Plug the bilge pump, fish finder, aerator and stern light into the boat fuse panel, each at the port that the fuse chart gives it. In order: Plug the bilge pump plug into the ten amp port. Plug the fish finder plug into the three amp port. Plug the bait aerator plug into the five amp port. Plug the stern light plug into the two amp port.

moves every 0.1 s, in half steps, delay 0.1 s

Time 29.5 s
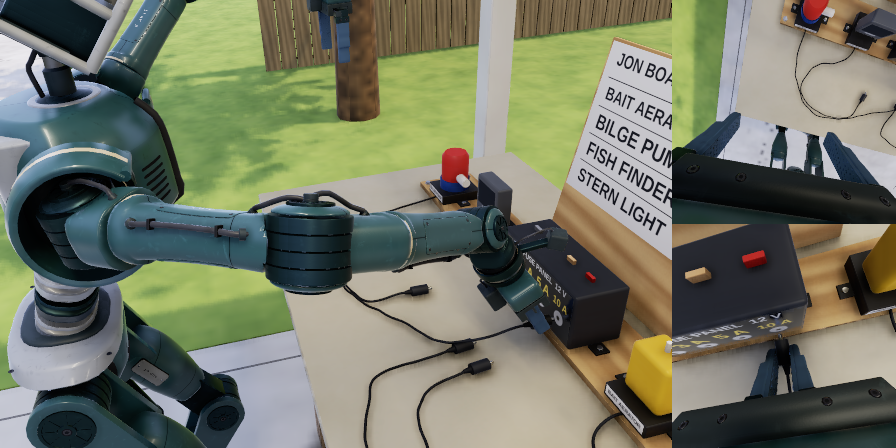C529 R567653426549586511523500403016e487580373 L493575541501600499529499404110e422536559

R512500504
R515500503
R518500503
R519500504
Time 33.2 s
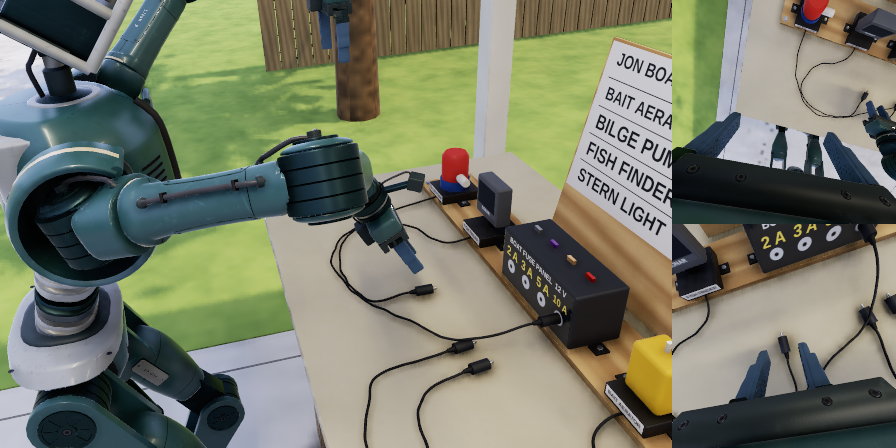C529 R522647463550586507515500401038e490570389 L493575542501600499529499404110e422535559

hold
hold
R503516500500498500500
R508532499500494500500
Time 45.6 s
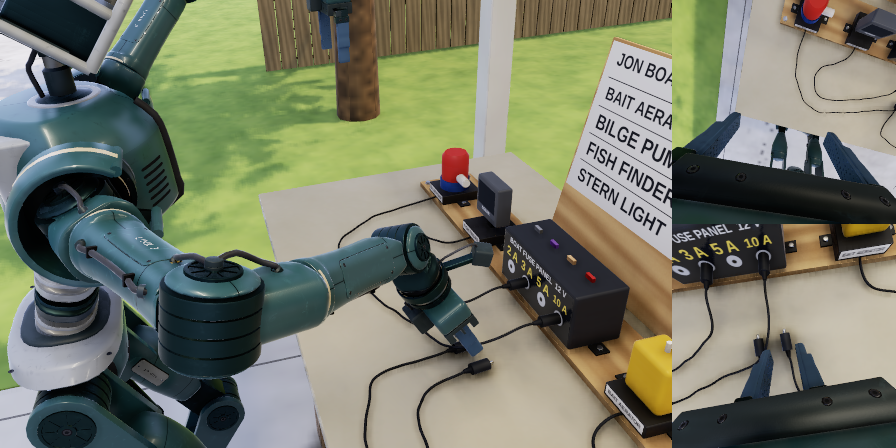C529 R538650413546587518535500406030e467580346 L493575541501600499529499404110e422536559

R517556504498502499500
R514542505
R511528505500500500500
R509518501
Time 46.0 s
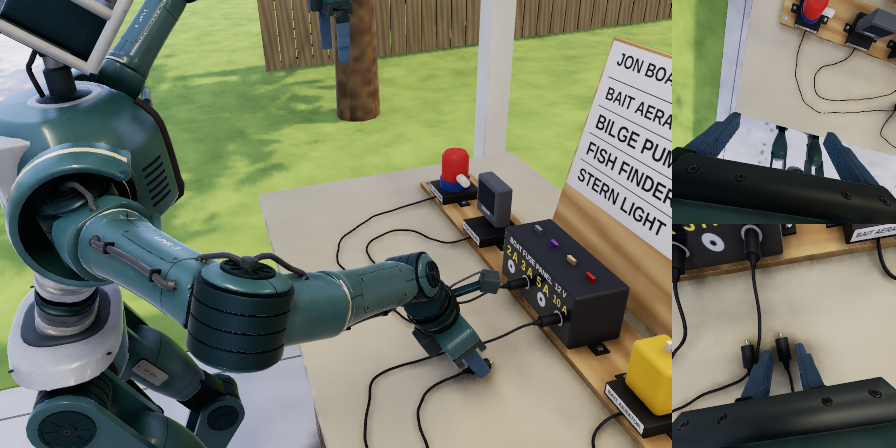C529 R541662414547587517534500406030e472583351 L493575541501600499529499404110e422536559

hold
hold
hold
R503504500500500500470
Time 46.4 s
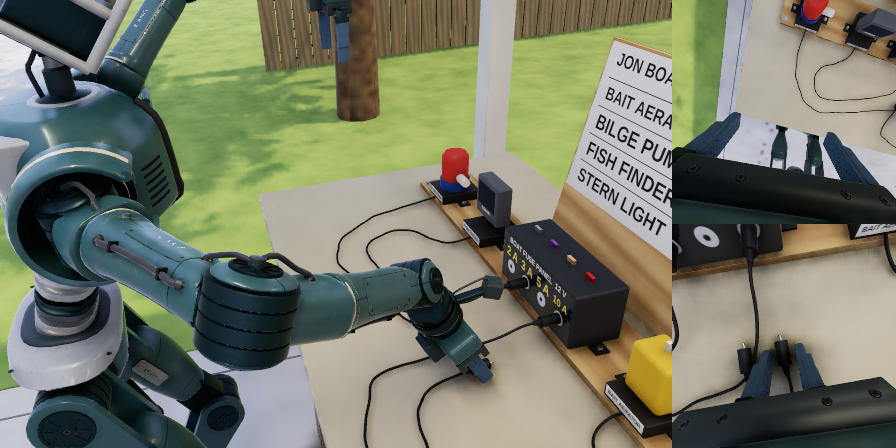C529 R542664414547587517534500406030e473584352 L493575541501600499529499404110e422536559

hold
hold
hold
hold
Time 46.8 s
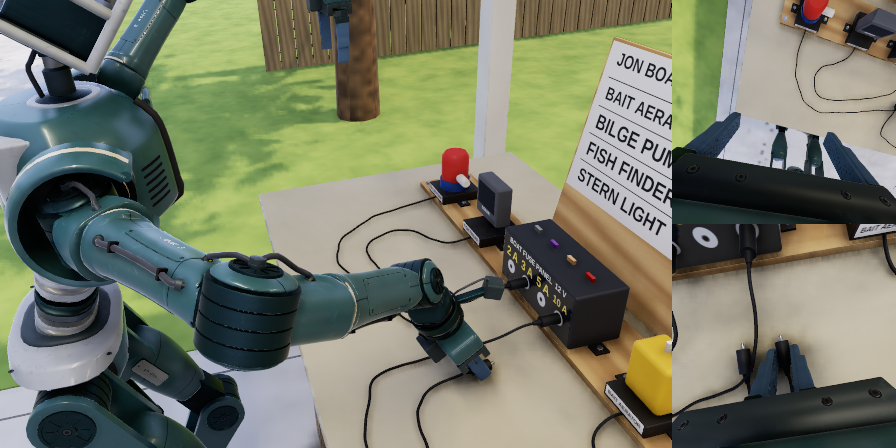C529 R542664414547587517534500406017e473584352 L493575541501600499529499404110e422536559

hold
R502496501
R503478502
R507452507
R511434512e499472502
R524436529500502500500
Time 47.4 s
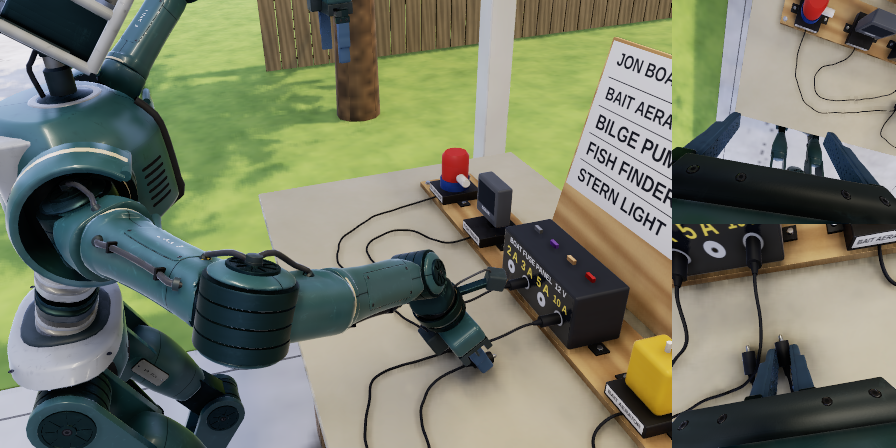C529 R543659415547587517534500406016e473582351 L493575542501600499529499404110e422536559

R538458554500508500500
R548478568500514500500
R551490574500514500500
R549500566500510500500
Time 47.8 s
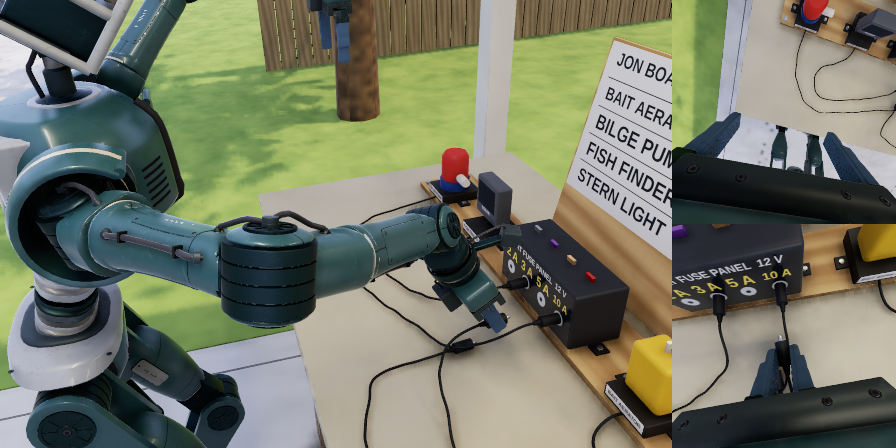C529 R551649425547587514529500404016e480577361 L493575541501600499529499404110e422536559

R548514550498508499500
R542522531
R532522517501502498500
R518514505
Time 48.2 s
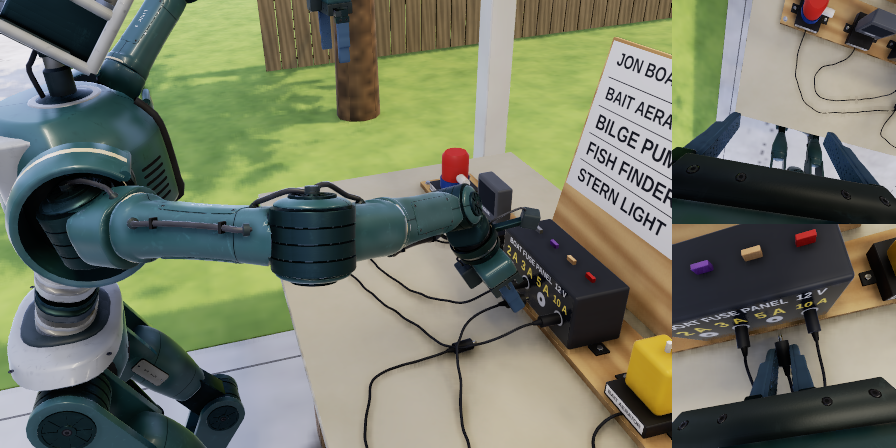C529 R561651437548587511523499403016e488579376 L493575542501600499529499404110e422536559

R507506500
hold
hold
R502502504
R505504506
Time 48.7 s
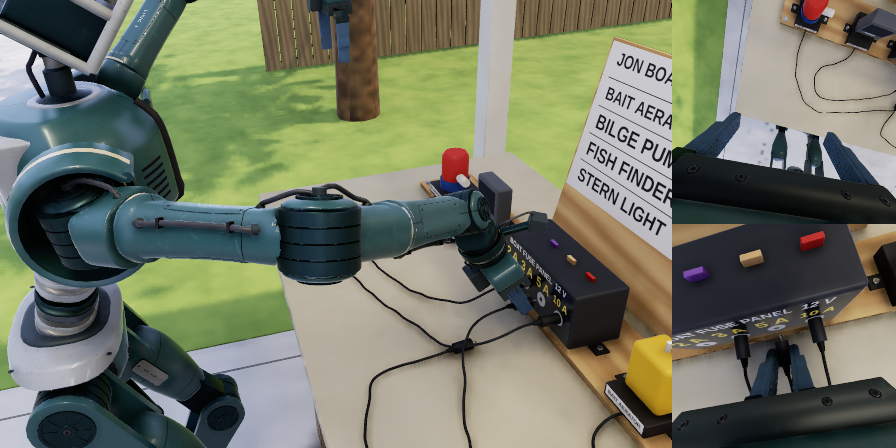C529 R563653438549587511523500403016e489581378 L493575541501600499529499404110e422536559

R508502506
R509500504
R512500504
R513500502
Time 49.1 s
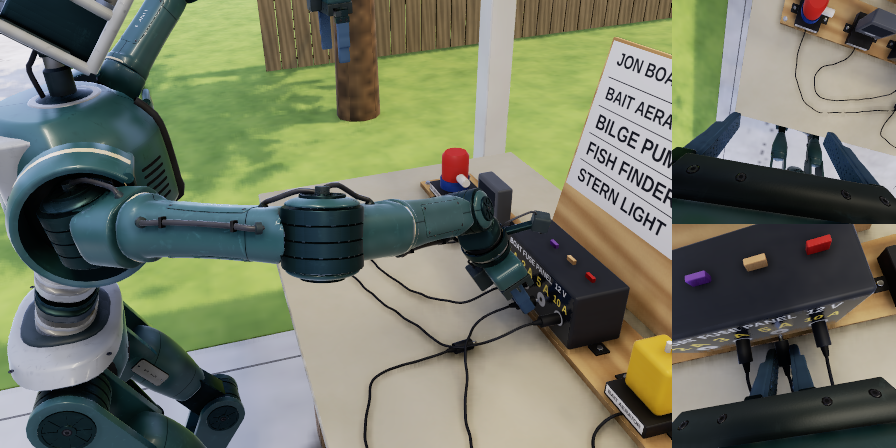C529 R565654439549587511523500403016e490581379 L493575541501600499529499404110e422536559

R515500503
R518500503
R519500504
R524500504
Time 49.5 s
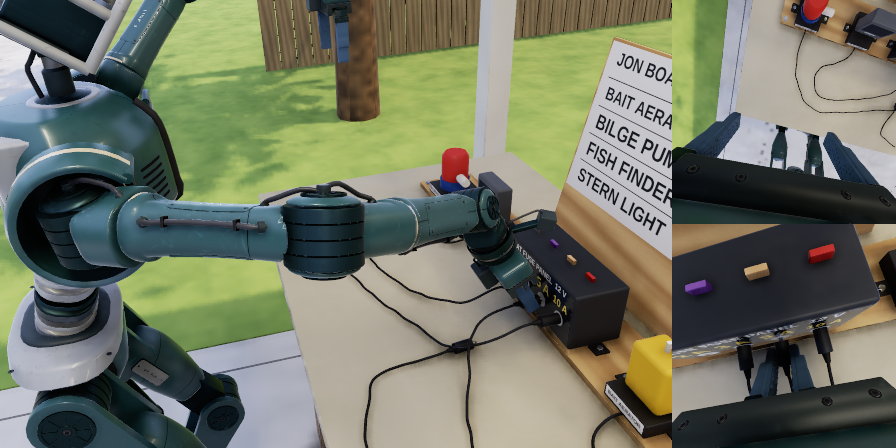C529 R566654439548587511523500403016e490582381 L493575541501600499529499404110e422536559

hold
hold
hold
R507500500
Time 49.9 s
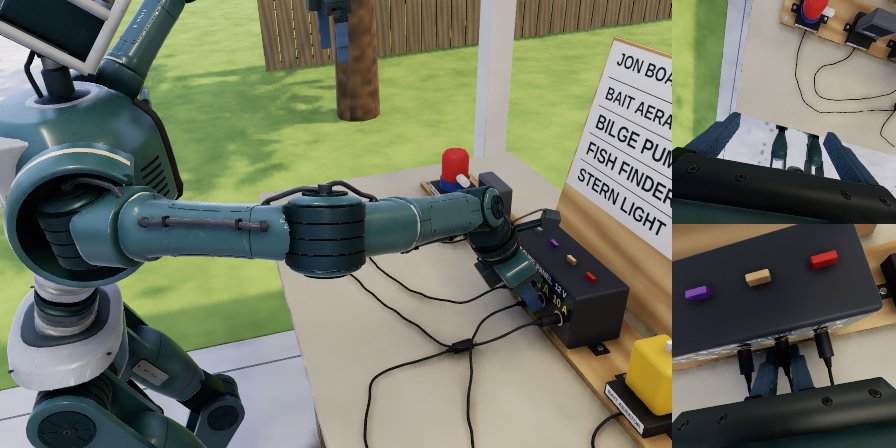C529 R568654439547587511523500403016e491582383 L493575541501600499529499404110e422536559

R498500499
R497500498
hold
hold
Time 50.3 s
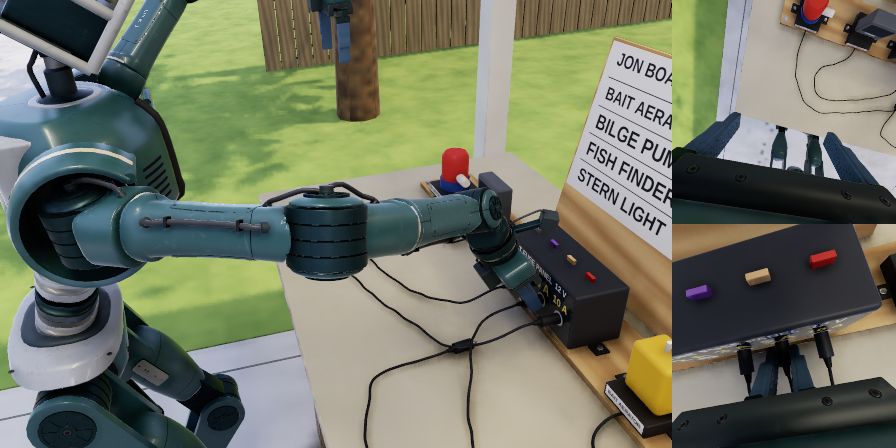C529 R568654439549587512523500403016e490582381 L493575542501600499529499404110e422536559

R500498500
hold
hold
hold
R498500499500500500521
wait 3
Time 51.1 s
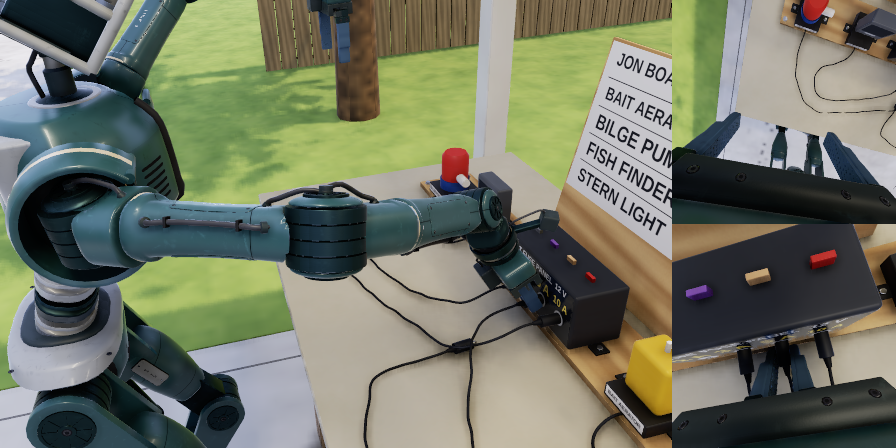C529 R568654439549587512523500403016e490582382 L493575541501600499529499404110e422536559

hold
hold
hold
hold
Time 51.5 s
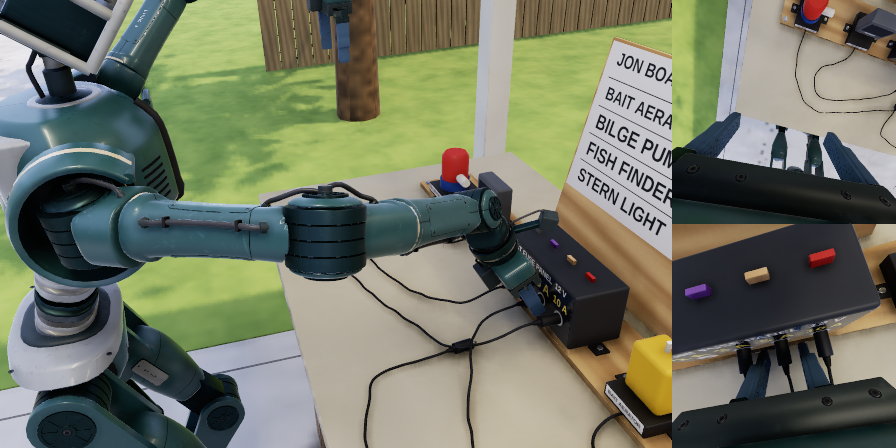C529 R567654439548587511523500403037e490582381 L493575541501600499529499404110e422536559

R496492499
R488474496
R472460491
R448456483500496500500
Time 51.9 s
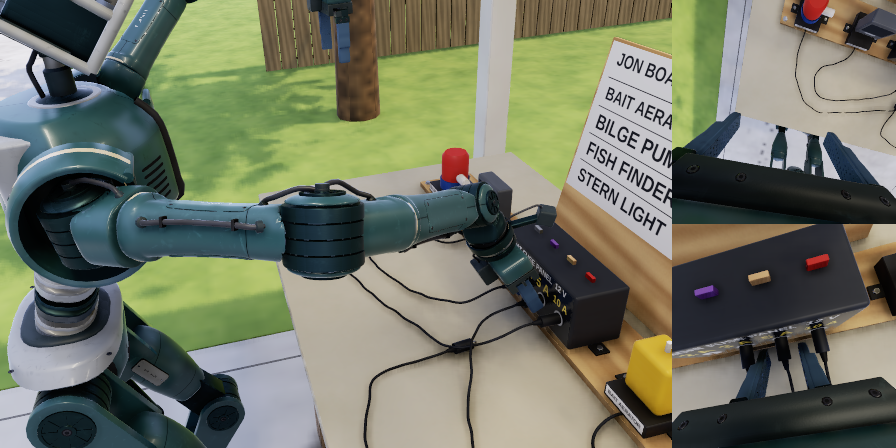C529 R565650439549587511523500403037e490581380 L493575542501600499529499404110e422536559

R429466472500494500500
R416488463500492500500
R411506460500490500500
R412514458502490501500
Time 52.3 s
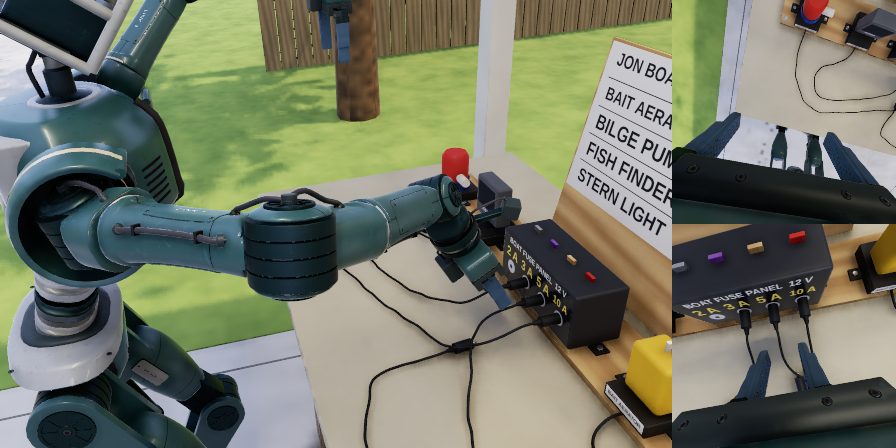C529 R547645431549586514529500404037e480576362 L493575541501600499529499404110e422536559

R422512465500492503500e455504439
R441510473499494502500e465500459
R464506485
R483504493
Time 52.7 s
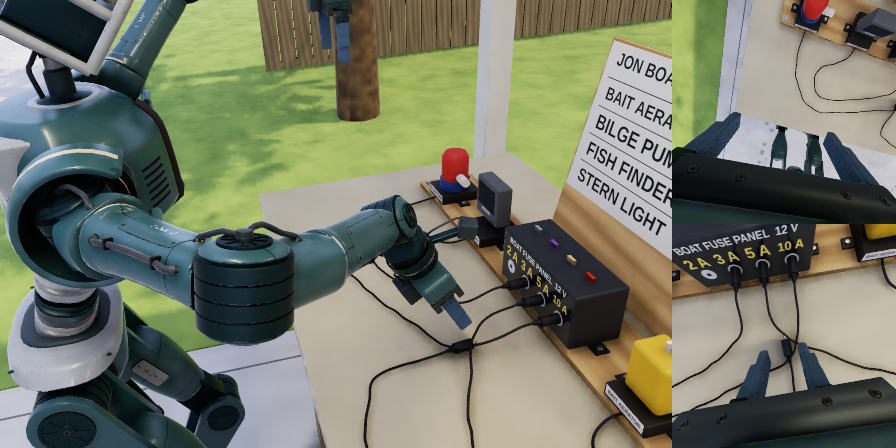C529 R534647425548586516533500406037e473577353 L493575542501600499529499404110e422536559

hold
hold
hold
hold
R491512496500498500482
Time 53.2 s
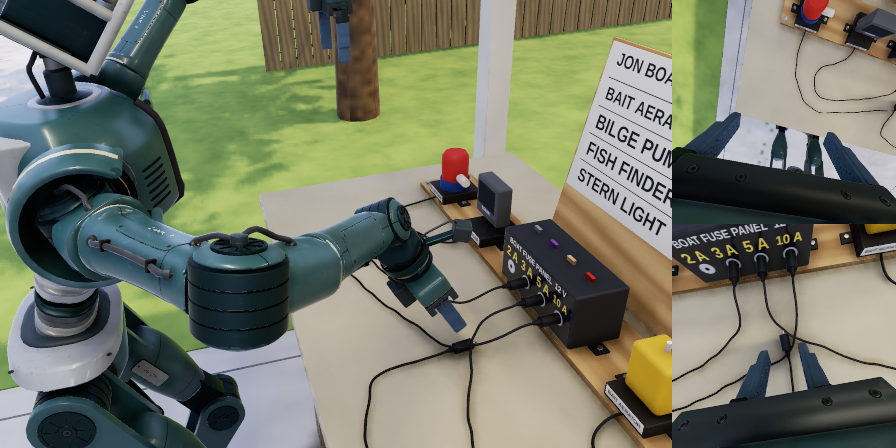C529 R533647424547587516533500406037e472577352 L493575541501600499529499404110e422536559

R479528492
R466544489
R465552488
R479552492
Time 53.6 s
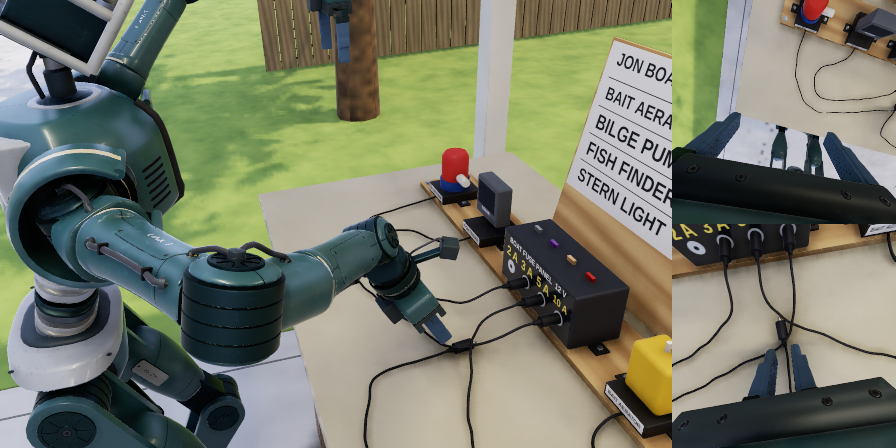C529 R528654422547587516534500406019e471580350 L493575541501600499529499404110e422536559

R492548497
R500536500
R502522501
hold
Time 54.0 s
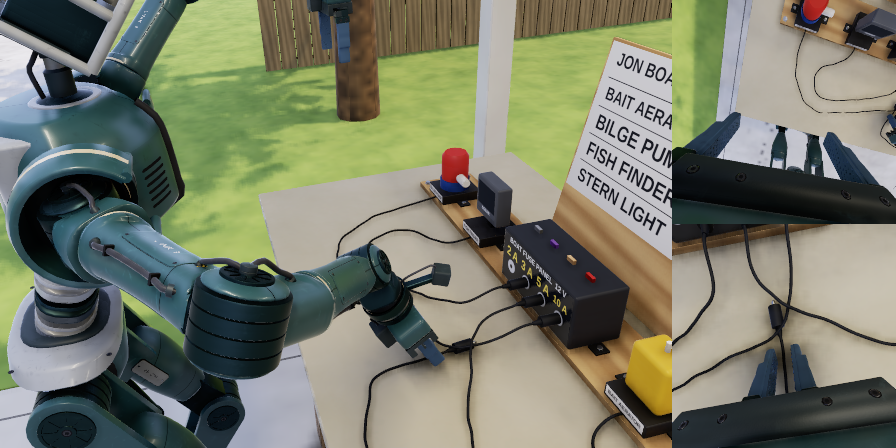C529 R526663422547587516534500406019e471584350 L493575541501600499529499404110e422536559

R500502500
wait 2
R500502500502498501480
hold
R500502500500500500500
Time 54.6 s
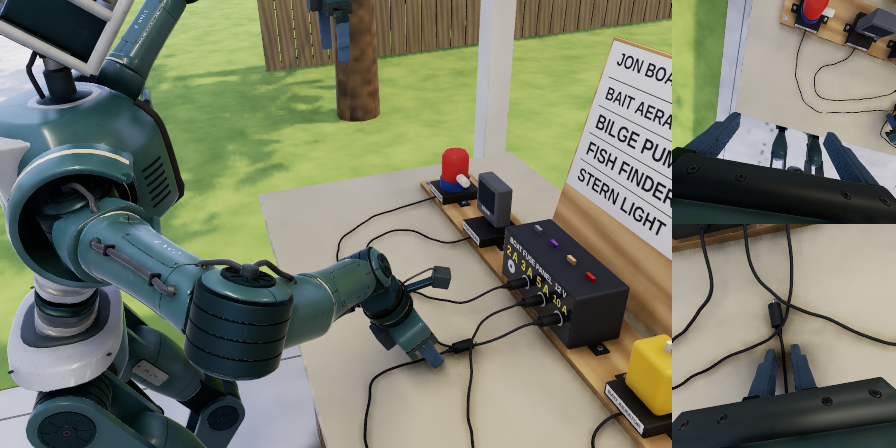C529 R526664421547587517534500406015e471584350 L493575541501600499529499404110e422536559

hold
hold
hold
R499500512502494501500
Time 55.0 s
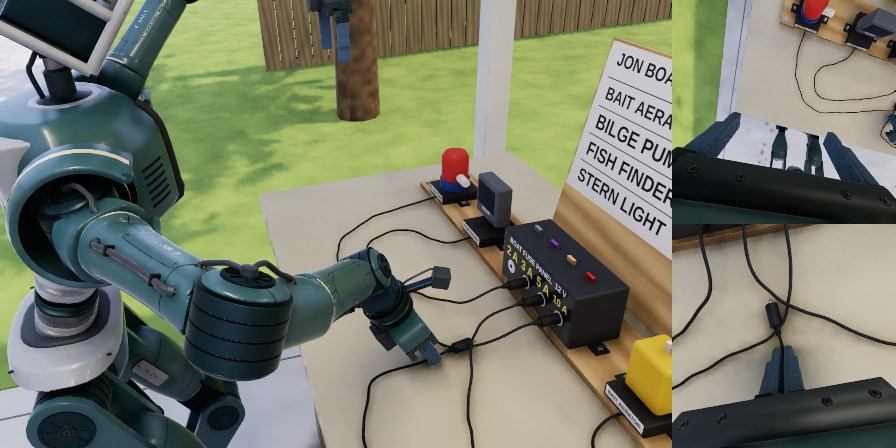C529 R526664421547587517534500406002e471584350 L493575541501600499529499404110e422536559

R496498524502486501500
R494498533500482500500
R493498534500482500500
R494498525500486500525
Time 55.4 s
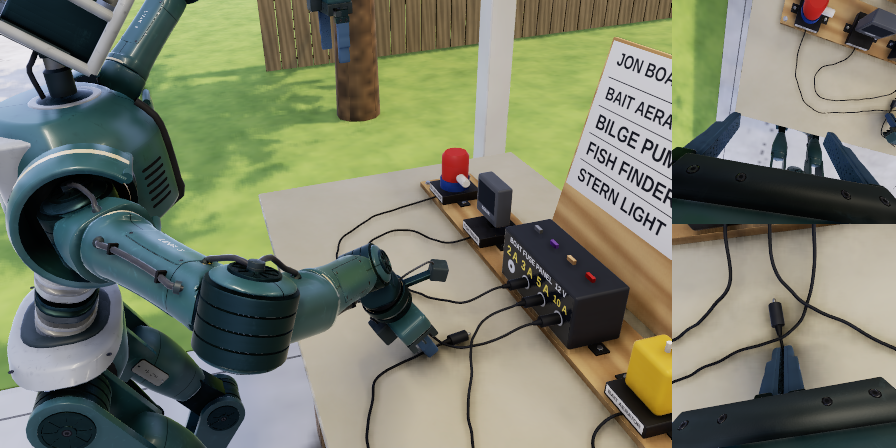C529 R525664427545587522544500410002e473584351 L493575542501600499529499404110e422536559

R498500510500492500500
hold
hold
hold
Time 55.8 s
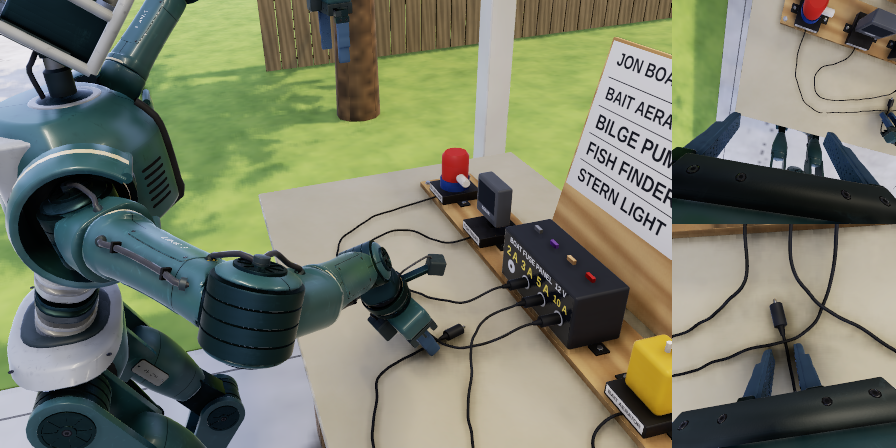C529 R524664429543587524548500412027e474584353 L493575541501600499529499404110e422536559

hold
R502488501
R508468503e498480499
R511456505
R511456505
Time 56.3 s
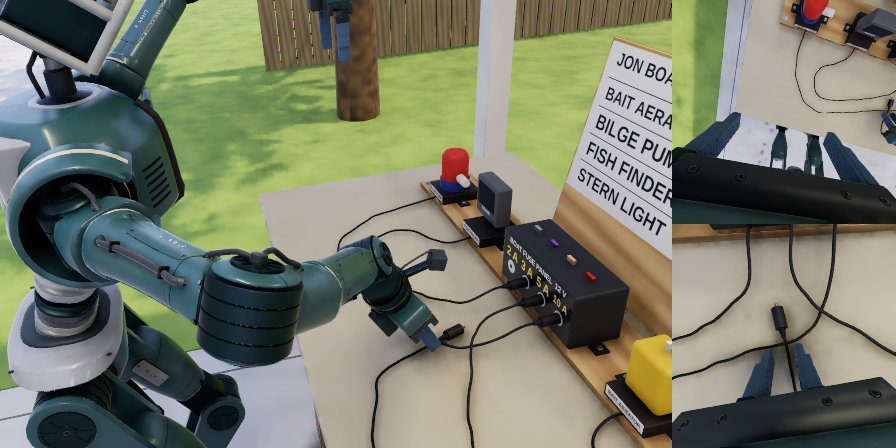C529 R525660429543587524548501412027e473582352 L493575541501600499529499404110e422536559

R507468505
hold
R500498500
hold
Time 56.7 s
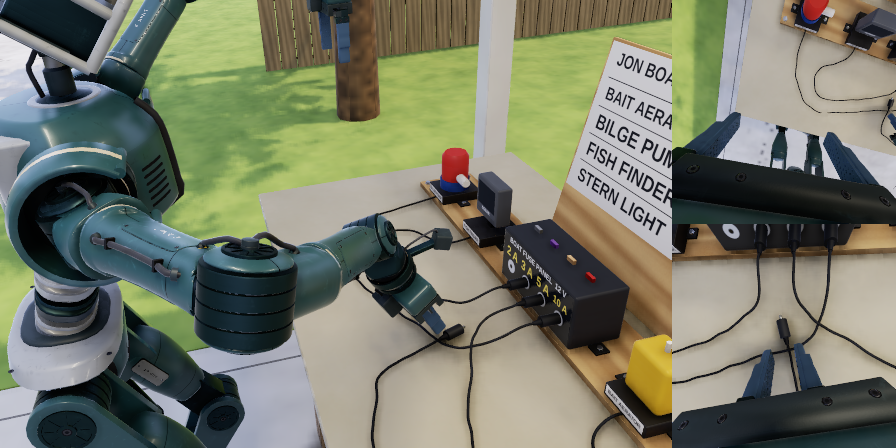C529 R527654430543587524548500412027e473579352 L493575541501600499529499404110e422536559

hold
R519508508500498500503
R537520516501496498500
R542534520500494500500
R537546516500496500500
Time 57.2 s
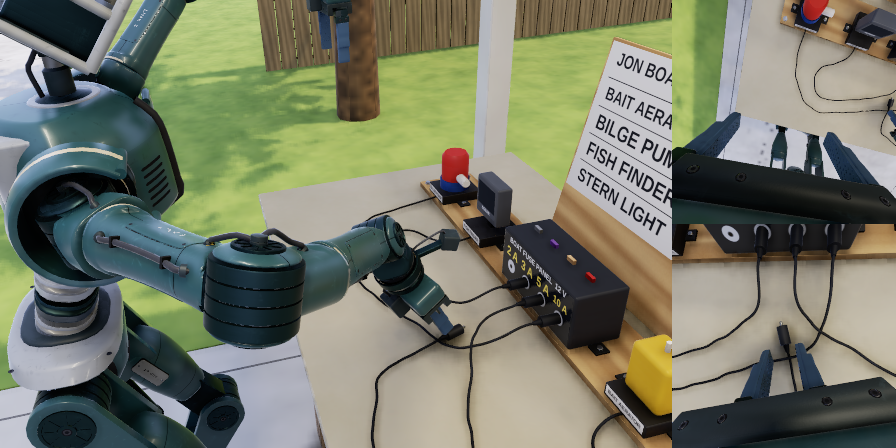C529 R531656432543587525549500413030e476580355 L493575541501600499529499404110e422536559

R523540509
R508528503
R502512501
hold
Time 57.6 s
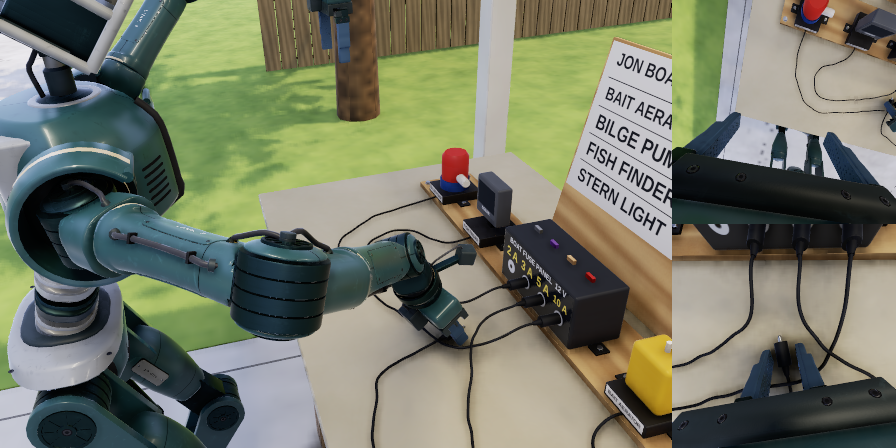C529 R536664435543587526551501414030e480583360 L493575541501600499529499404110e422536559

hold
R500504500500500500469
hold
hold
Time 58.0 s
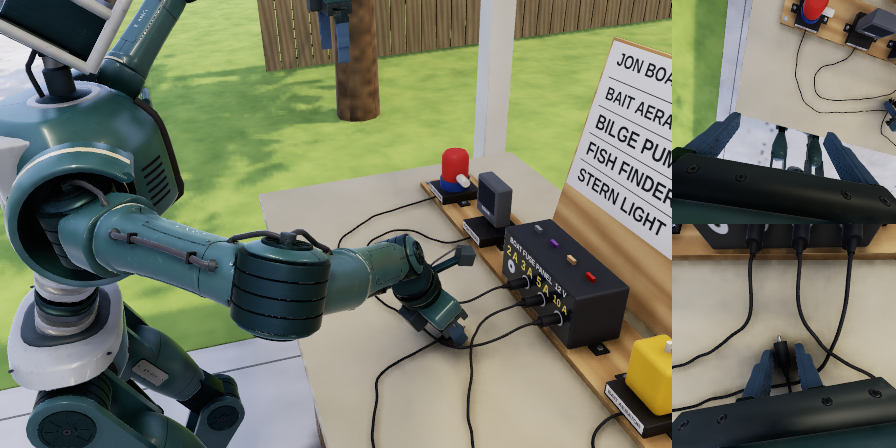C529 R536664434544586525551500414024e480583360 L493575541501600499529499404110e422536559

hold
hold
hold
R499502502
R502484504
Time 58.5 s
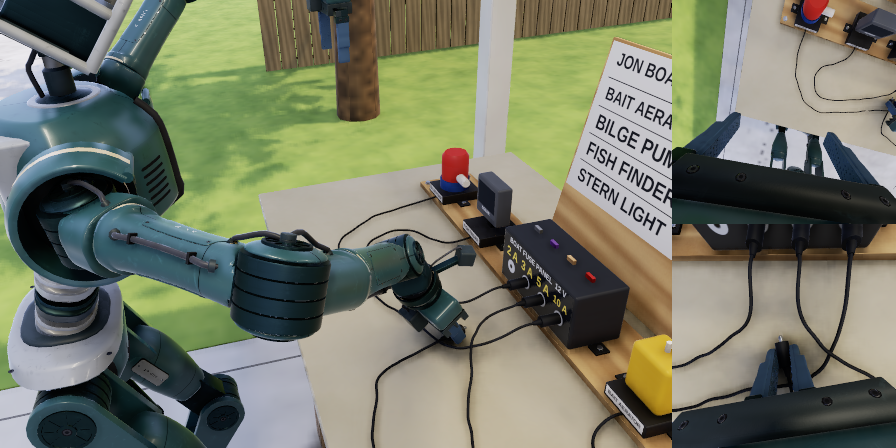C529 R536664434544586526551500414016e480583360 L493575541501600499529499404110e422536559

R507462507
R517438517e503468509
R527430531500504500500e513464526
R535450551499516502500e530472555
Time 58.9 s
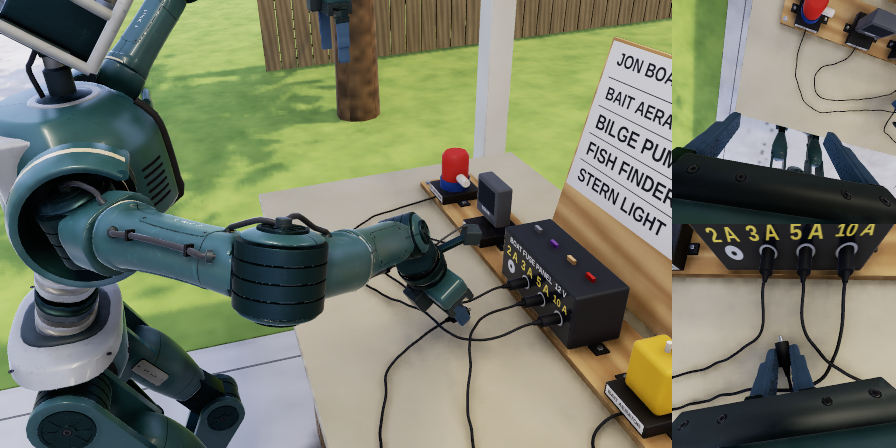C529 R539654437543586526551500414016e480579361 L493575541501600499529499404110e422536559

R541474567499526502500
R546488578498530499500
R547494579500530497500
R546506564501524498500
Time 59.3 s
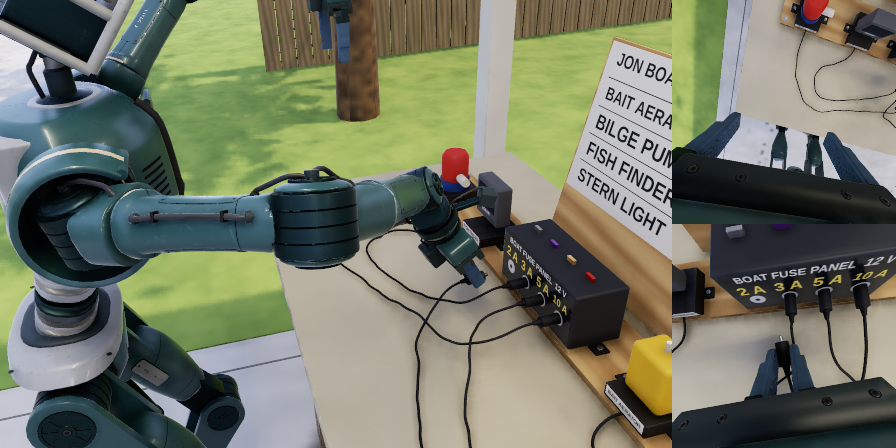C529 R549649455547587515530500405016e490576383 L493575542501600499529499404110e422536559

R543516547500516500500
R538524526500508500500
R526522511
R515514503
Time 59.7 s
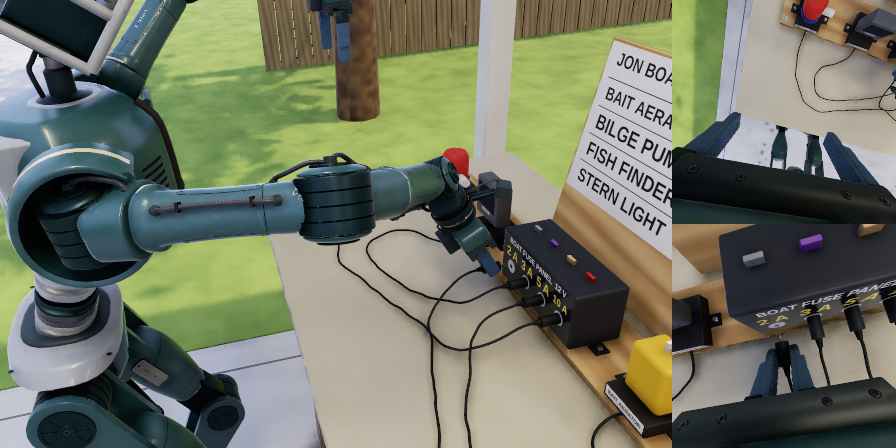C529 R557652462548587511523500403016e493579394 L493575542501600499529499404110e422536559

R504504501
hold
hold
R504502501
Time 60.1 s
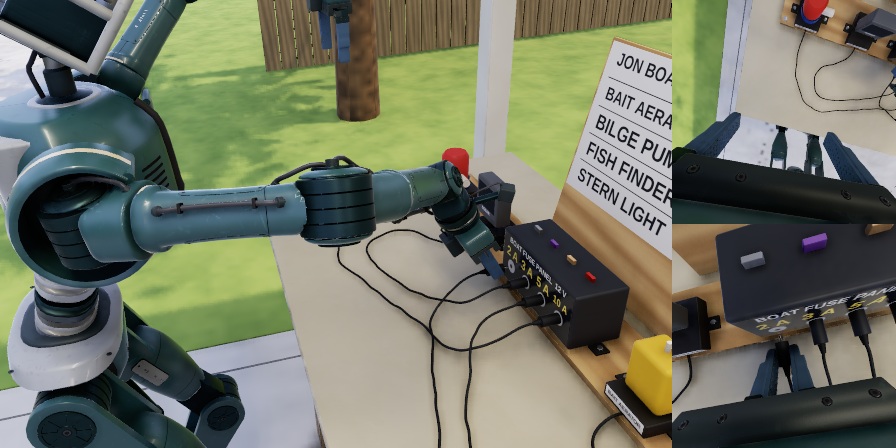C529 R558653462548587512523500403016e493581395 L493575541501600499529499404110e422536559

R507502505
R508502506
R510500502
R512500501
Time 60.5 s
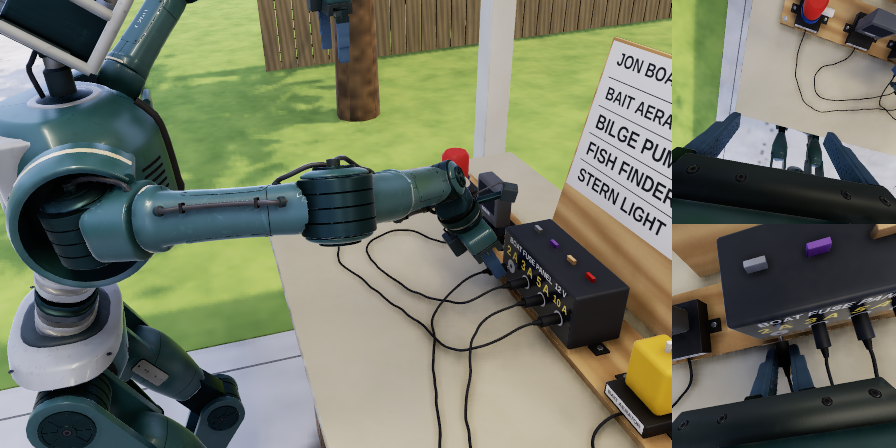C529 R559654463548587512523500403016e493581397 L493575542501600499529499404110e422536559

R513500502
R516500501
R520500502
R523500502
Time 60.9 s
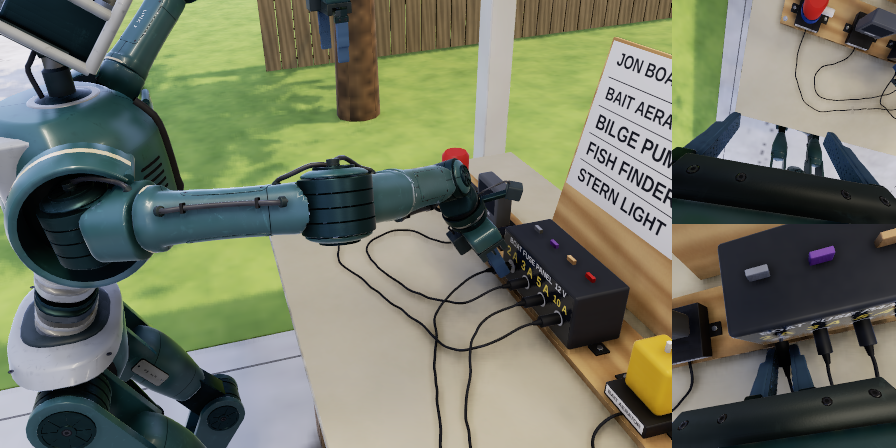C529 R561653464547587512523500403016e493582398 L493575541501600499529499404110e422536559

R527502504
hold
R519500501501500496500
hold
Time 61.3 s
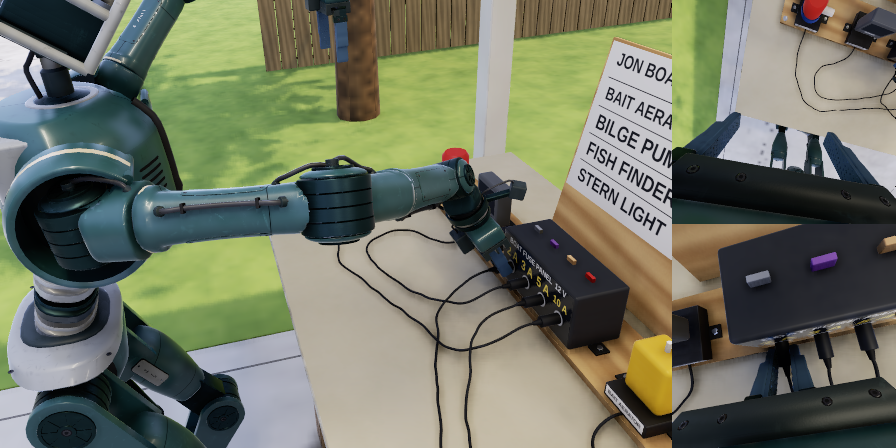C529 R562653464547587511523500403016e494583399 L493574541501600499529499404110e422536559

hold
R510500500
R498500499
R497500498
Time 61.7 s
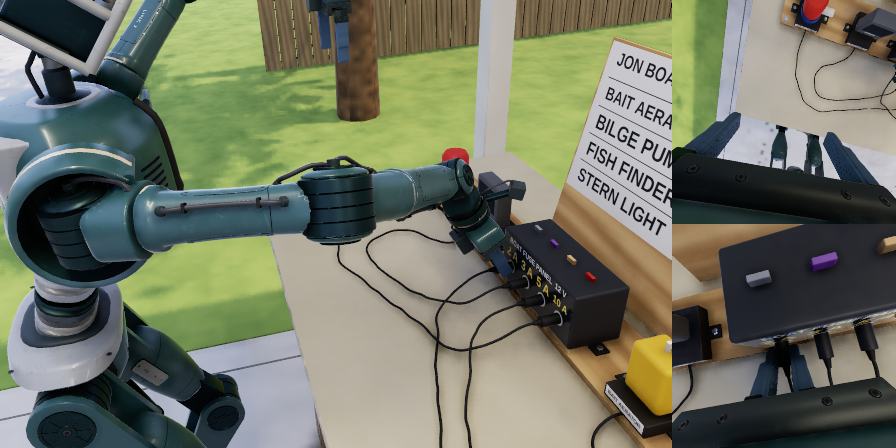C529 R562654464548587512523500403016e494583399 L493575541501600499529499404110e422536559

hold
hold
hold
R498498499500500500521
hold
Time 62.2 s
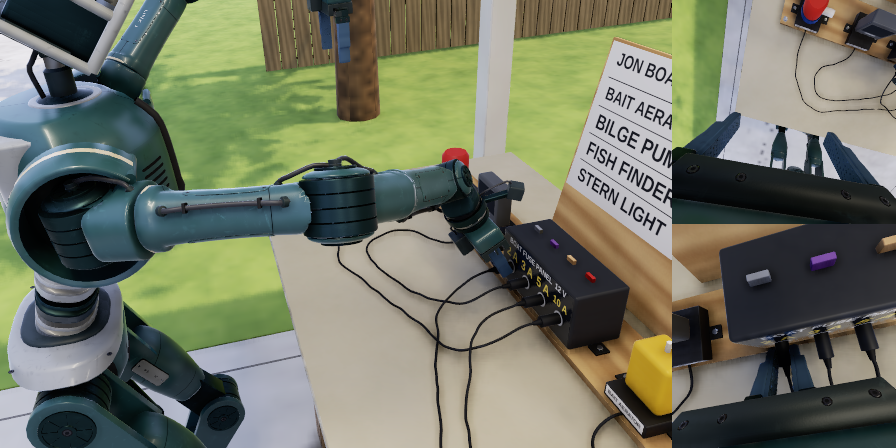C529 R562654464549586512523500403016e494582398 L493575542501600499529499404110e422536559

hold
hold
hold
hold
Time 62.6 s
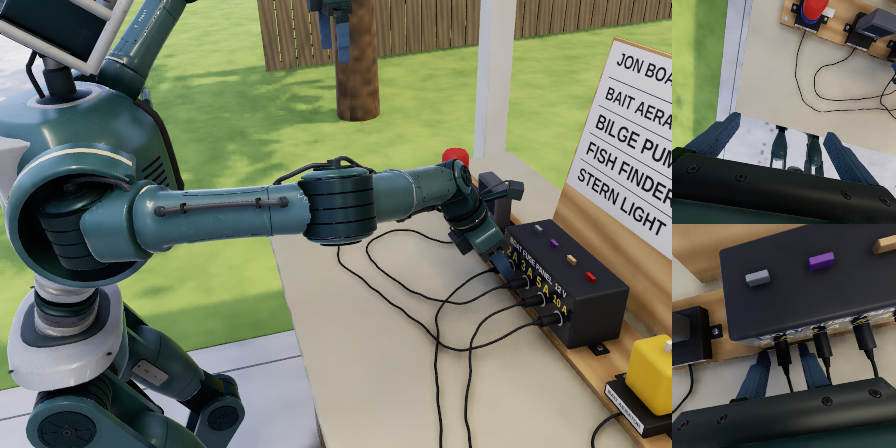C529 R562653463549586512523500403037e493582398 L493575541501600499529499404110e422536559

R497498500
R490482498
R481460496
R466438493
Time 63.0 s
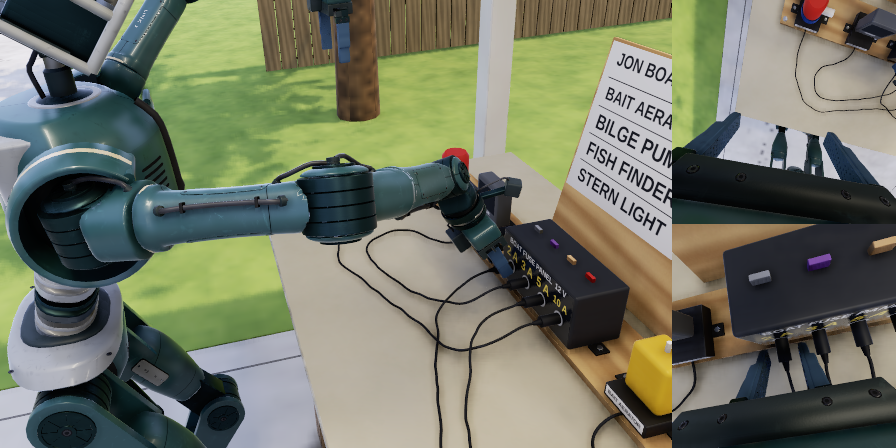C529 R559649463549586512523500403037e493579395 L493575541501600499529499404110e422536559

R449426489
R439424487e482444456
R433428485
R431432484
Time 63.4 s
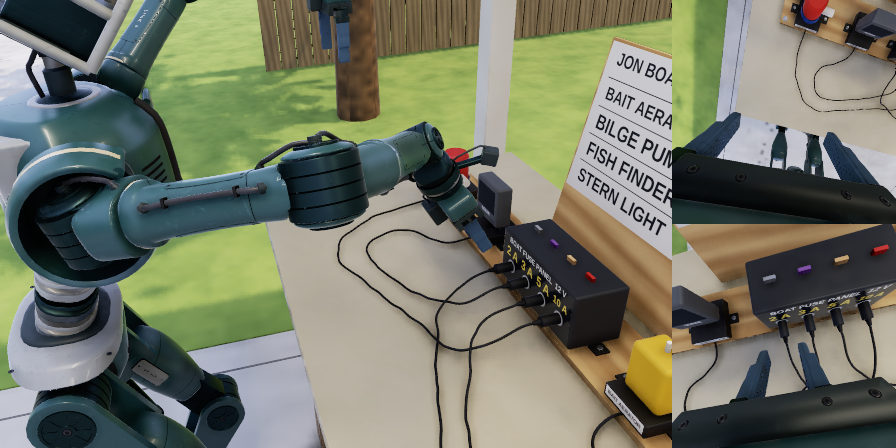C529 R549635461549586512524500403037e491571388 L493575541501600499529499404110e422536559

R435436484
R449450489
R466466493
R483484496
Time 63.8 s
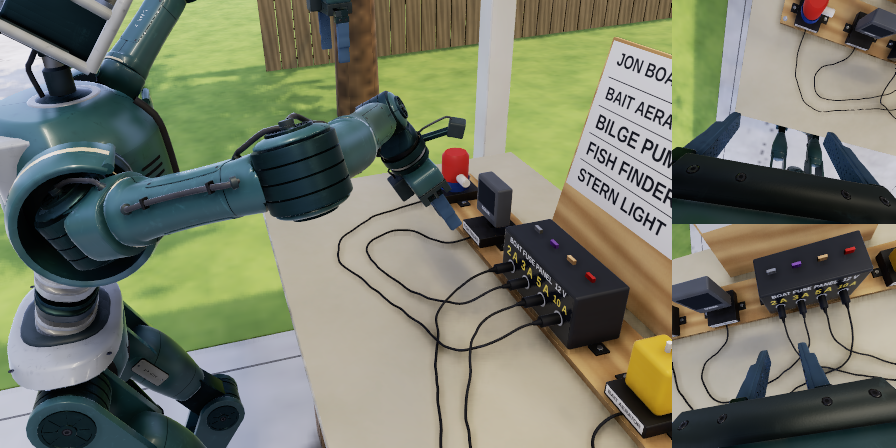C529 R536622458549586512524500403037e486563380 L493575541501600499529499404110e422536559

hold
R500500500
hold
hold
